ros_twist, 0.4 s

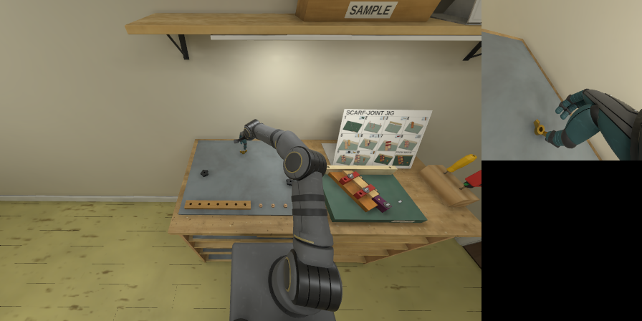R 671 142 933, 0 0 -100, 97 24 0, 32, tips 13 17 105, 20 61 105, 5 61 105. Base. Head 0 49. Camera 19 159 1544, 66 0 -75, 0 -100 0

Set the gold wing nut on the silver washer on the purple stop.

twist: {linear: {x: 0.001, y: 0.001, z: -0.012}, angular: {x: 0.00, y: 0.00, z: 0.00}}
gripper: {position: 0.032}
thumb: {thumb_x: 0.000, thumb_y: 0.000, thumb_z: 0.000}
index: {index_x: 0.000, index_y: 0.000, index_z: 0.000}
middle: {middle_x: 0.000, middle_y: 0.000, middle_z: 0.000}
cmd_vel: {linear: {x: 0.000, y: 0.000}, angular: {z: 0.000}}
head: {pan: 0.00, tilt: 0.00}
